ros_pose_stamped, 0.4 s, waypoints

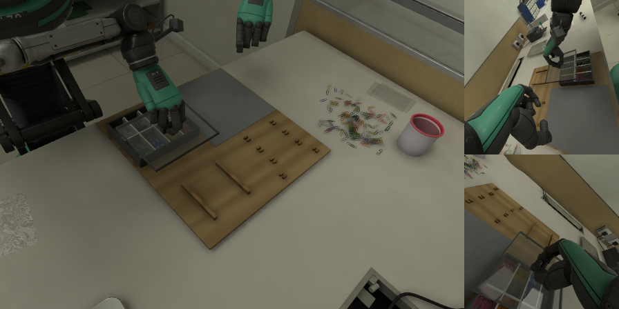R 443 176 87, -1 0 -100, 100 5 -1, 9, tips 15 36 124, 24 59 125, 7 60 125, -10 42 56, -22 41 51. L 397 416 181, 0 0 -100, -64 77 0, 16, tips 17 -25 106, 17 -69 108, 7 -43 74, -10 -40 66, -21 -39 59. Camera 892 -104 609, -43 49 -75, 64 76 13
right_pose: {position: {x: 0.4434, y: 0.1762, z: 0.0872}, orientation: {x: -0.689, y: -0.724, z: 0.001, w: 0.003}}
right_gripper: {position: 0.0087}
right_thumb: {thumb_x: 0.0152, thumb_y: 0.0358, thumb_z: 0.1239}
right_index: {index_x: 0.0236, index_y: 0.0593, index_z: 0.1253}
right_middle: {middle_x: 0.0070, middle_y: 0.0597, middle_z: 0.1250}
right_ring: {ring_x: -0.0101, ring_y: 0.0422, ring_z: 0.0561}
right_little: {little_x: -0.0217, little_y: 0.0415, little_z: 0.0509}
left_pose: {position: {x: 0.3972, y: 0.4156, z: 0.1814}, orientation: {x: 0.339, y: -0.941, z: 0.000, w: 0.000}}
left_gripper: {position: 0.0164}
left_thumb: {thumb_x: 0.0171, thumb_y: -0.0248, thumb_z: 0.1063}
left_index: {index_x: 0.0172, index_y: -0.0694, index_z: 0.1077}
left_middle: {middle_x: 0.0065, middle_y: -0.0431, middle_z: 0.0736}
left_ring: {ring_x: -0.0096, ring_y: -0.0403, ring_z: 0.0658}
left_little: {little_x: -0.0210, little_y: -0.0387, little_z: 0.0593}

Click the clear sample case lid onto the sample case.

right_pose: {position: {x: 0.3870, y: 0.1703, z: 0.0770}, orientation: {x: -0.689, y: -0.724, z: 0.006, w: 0.005}}
right_gripper: {position: 0.0000}
right_thumb: {thumb_x: 0.0172, thumb_y: 0.0561, thumb_z: 0.1159}
right_index: {index_x: 0.0216, index_y: 0.0505, index_z: 0.1215}
right_middle: {middle_x: 0.0055, middle_y: 0.0507, middle_z: 0.1205}
right_ring: {ring_x: -0.0101, ring_y: 0.0428, ring_z: 0.0556}
right_little: {little_x: -0.0211, little_y: 0.0410, little_z: 0.0512}
left_pose: {position: {x: 0.3971, y: 0.4155, z: 0.1816}, orientation: {x: 0.339, y: -0.941, z: 0.000, w: 0.000}}
left_gripper: {position: 0.0166}
left_thumb: {thumb_x: 0.0166, thumb_y: -0.0248, thumb_z: 0.1069}
left_index: {index_x: 0.0173, index_y: -0.0694, index_z: 0.1077}
left_middle: {middle_x: 0.0065, middle_y: -0.0436, middle_z: 0.0731}
left_ring: {ring_x: -0.0097, ring_y: -0.0404, ring_z: 0.0658}
left_little: {little_x: -0.0207, little_y: -0.0386, little_z: 0.0593}
